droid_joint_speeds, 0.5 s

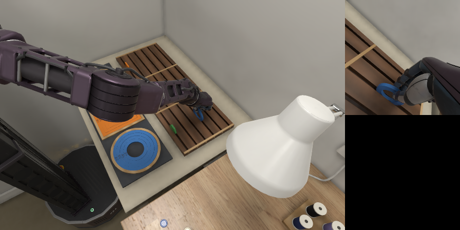R joints 81 71 -119 81 53 -23 58, 496 -456 932, 0 0 -100, 97 -26 0, 3, tips 13 30 105, 20 46 106, 5 46 106, -9 34 56, -18 33 50. Torso joints 791. Base. Camera 78 -711 1567, 42 40 -82, 68 -73 -1

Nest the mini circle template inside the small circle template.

[0.11, 0.07, 0.01, 0.11, 0.08, -0.11, -0.11, 1.00, 0.004, 0.024, -0.009, -0.002, -0.005, -0.004, -0.001, -0.009, -0.005, 0.000, 0.000, -0.006, 0.001, 0.001, -0.004, 0.000, 0.000, 0.000, 0.000]
